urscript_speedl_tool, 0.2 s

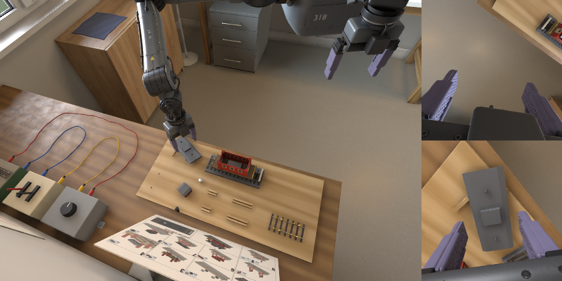R -165 747 498, 4 99 -11, 80 3 59, 72. L 309 409 459, 0 100 0, -100 0 -1, 94. Base. Camera 1611, -7 83 56, 100 9 0

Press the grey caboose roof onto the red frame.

speedl(in_tool([0.007, -0.002, 0.022, -0.01, 0.00, 0.05]), a=5) # right
rq_move(60) # right
speedl(in_tool([0.000, 0.000, 0.000, 0.00, 0.00, 0.00]), a=5) # left
rq_move(0) # left
set_base([0.000, 0.000, 0.00])
